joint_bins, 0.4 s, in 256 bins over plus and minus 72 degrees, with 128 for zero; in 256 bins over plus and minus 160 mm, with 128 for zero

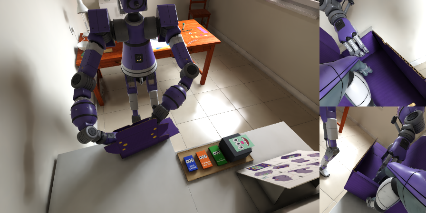R joints 69 28 -60 42 99 -79 -103, 507 -201 833, 0 0 -100, -22 97 0, 19, tips 16 36 123, 22 70 126, 4 71 124, -12 71 121. L joints 70 20 -85 71 80 -38 -31, 480 -38 815, 1 -1 -100, -29 96 -1, 96, tips 16 9 122, 21 -106 124, 3 -107 124, -13 -106 122. Torso joints 505. Base. Camera 979 -36 1644, -66 12 -75, 19 98 -1

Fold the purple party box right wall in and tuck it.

128 128 128 128 128 128 128 0 128 130 127 128 127 128 128 127 128 128 127 128 128 128 128 128 128 128 128 255 128 128 128 129 129 128 129 129 129 128 128 128 128 128 128 128
